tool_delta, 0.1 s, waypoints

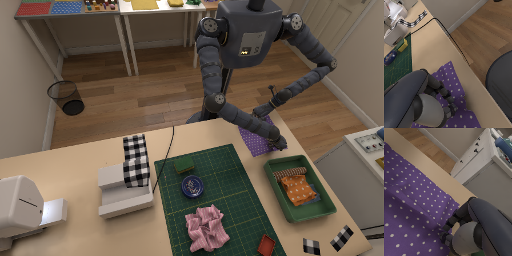R 527 902 544, 0 100 0, 96 0 27, 0, tips 16 40 123, 17 54 124, 7 45 63, -11 43 56, -22 42 51. L 470 903 749, 1 100 -1, 96 0 27, 0, tips 17 -40 123, 19 -54 124, 7 -45 63, -10 -43 56, -22 -42 51. Base. Camera 1677, 6 81 58, 100 -8 0

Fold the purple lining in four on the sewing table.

R499503484500501500500t501517493i502484493m500499501r501500500l501499501 L499502483t501483493i501515494m500500500r501500501l501501501 B500500500
